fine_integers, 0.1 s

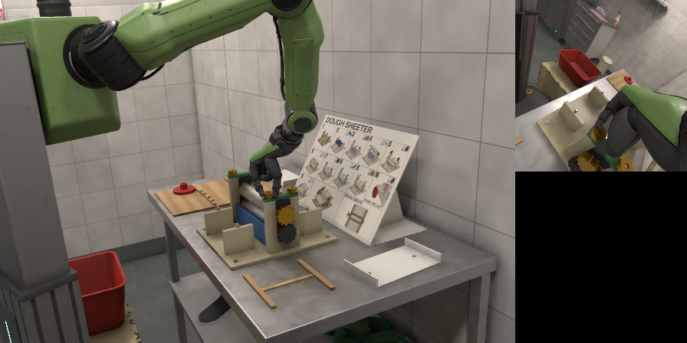R 367 -263 169, 2 0 -100, 4 100 0, 8, tips 6 29 123, 20 59 125, 7 44 71, -10 41 63. Base. Camera -406 -982 533, 69 67 -28, 68 -73 -6
36721,-26261,16941,599,31195,37,754,636,2903,12341,1958,5929,12534,671,4385,7071,-1016,4113,6305,0,0,0

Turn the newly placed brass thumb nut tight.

36840,-26344,16984,682,31172,7,1272,1481,2253,12441,1534,6487,12535,670,4380,7032,-1015,4112,6315,-7,0,0
